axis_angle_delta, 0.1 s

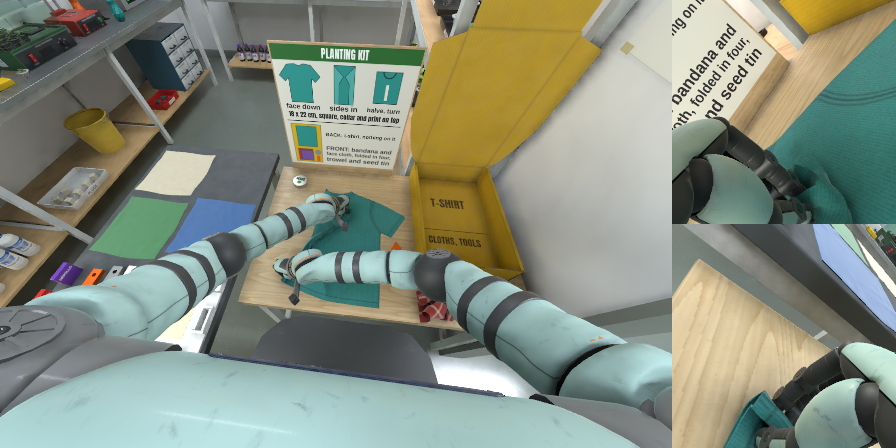R 315 194 794, 1 2 -100, 42 91 2, 6, tips 13 30 105, 17 49 106, 3 47 105. L 569 41 811, 15 -6 -99, -91 37 -16, 0, tips 13 -30 105, 18 -42 105, 3 -40 104. Base. Head 7 55. Camera 76 9 1489, 54 7 -84, 12 -99 0

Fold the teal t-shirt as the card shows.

right position: -0.1 -0.2 -0.1; gripper: 0.0; thumb: 0.0 0.5 0.0; index: 0.0 -0.6 0.0; middle: 0.0 -0.5 0.0
left position: 0.0 0.0 0.0; thumb: 0.4 -3.5 -1.9; index: -0.2 2.3 -1.3; middle: 0.1 0.9 -0.5
base: 0.0 0.0 0.0
